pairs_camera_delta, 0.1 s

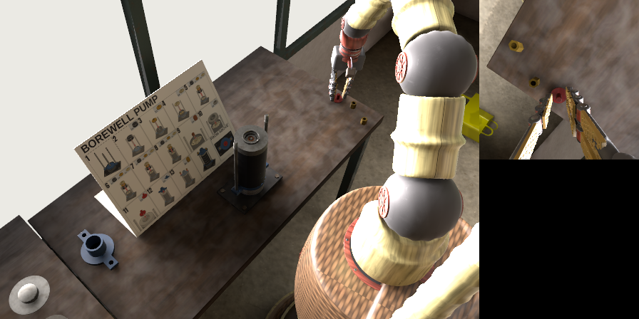R 330 -223 1433, 0 58 82, -100 -3 3, 28. Base. Camera 1060, -1 -59 -81

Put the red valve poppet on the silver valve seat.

position x=+0 y=+0 z=+0 grip=-28 | base forward=+0 left=+0 turn_left=+0.0
